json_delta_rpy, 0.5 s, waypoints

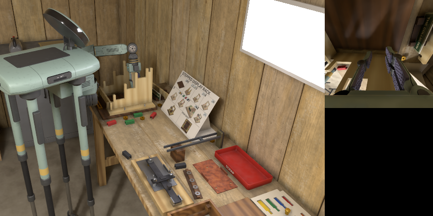R 650 64 141, -7 -19 -98, 95 -31 -1, 36. Base. Camera -643 -1435 1051, 63 60 -48, 70 -71 4

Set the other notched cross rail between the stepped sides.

{"arm": {"position": {"x": 167.5, "y": -115.1, "z": -32.1}, "rotation": {"roll": 2.2, "pitch": -1.5, "yaw": 4.1}}, "base": {"forward": 0.0, "left": 0.1, "turn_left": 0.0}}
